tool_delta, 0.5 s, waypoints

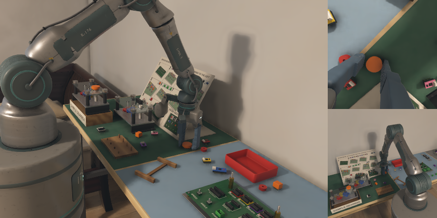R 101 549 1108, -3 100 1, -86 -3 51, 45. Base. Camera 1363, 2 35 94, 100 -5 0

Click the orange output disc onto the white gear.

R502499496500500500484 B500500500
